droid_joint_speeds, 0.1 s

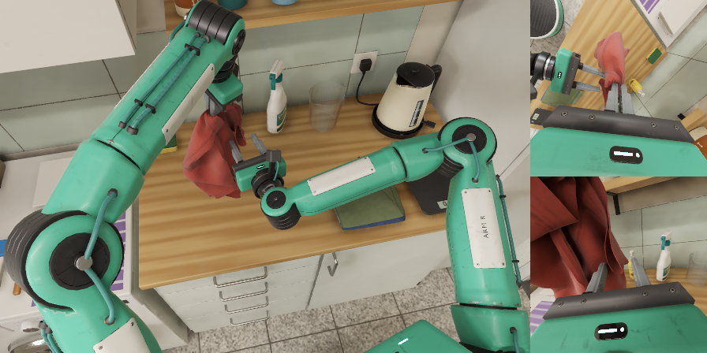R joints 110 19 -106 113 -164 81 -75, 667 22 1202, 99 13 -8, 13 -99 -1, 45. L joints 142 8 -126 65 132 -89 156, 662 79 1341, 23 10 -97, 88 41 26, 4. Torso joints 629. Base. Camera 118 116 1871, 54 -14 -83, -28 -96 -2

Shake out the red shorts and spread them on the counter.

[0.00, 0.00, 0.00, 0.00, 0.00, 0.00, 0.00, 0.59, 0.00, 0.00, 0.00, 0.00, 0.00, 0.00, 0.00, 0.99, 0.000, 0.000, 0.000, 0.00]
